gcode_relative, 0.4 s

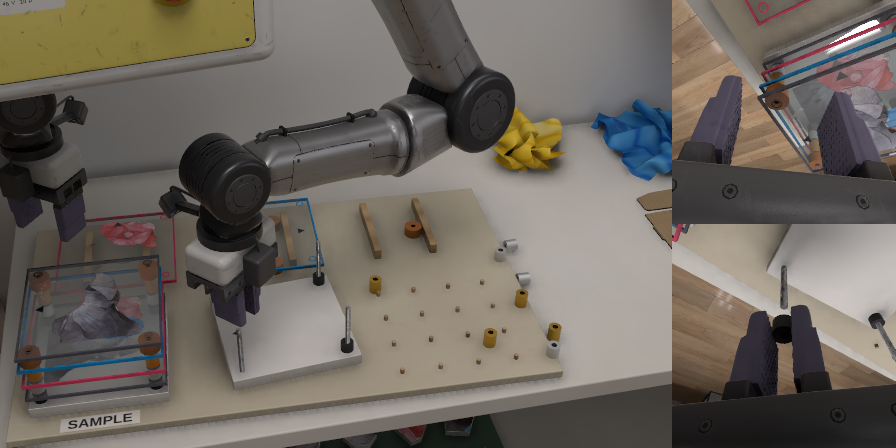R -30 -105 934, 0 0 -100, 61 -79 0, 14. L 164 76 965, -1 0 -100, -71 -71 1, 56. Base. Camera -801 46 1628, 76 -26 -60, -33 -94 0

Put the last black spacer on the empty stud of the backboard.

T1 G91 G1 X0.5 Y-0.2 Z-13.7 A0.0 B0.0 C0.0 S0.0
